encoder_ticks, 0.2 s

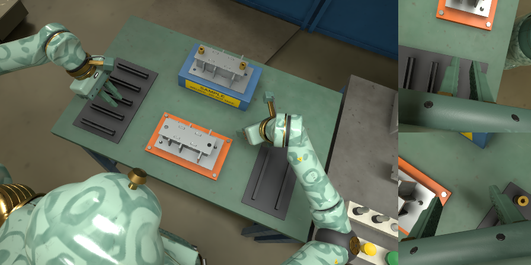R joints 70 42 -49 111 -147 109 -25, 548 -162 109, 31 30 -90, 71 -70 1, 70. L joints 116 68 -98 116 -91 86 -70, 453 232 157, 0 -44 -90, -100 1 -1, 17. Torso joints 242. Base. Camera 176 -101 859, 37 10 -92, 38 -92 5
2847,2521,1494,3311,372,3287,1768,70,3363,2817,938,3367,1018,3030,1253,17,242,0,0,2048

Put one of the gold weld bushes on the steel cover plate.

2826,2547,1508,3288,338,3268,1827,55,3363,2817,938,3367,1017,3030,1253,17,242,0,0,2048
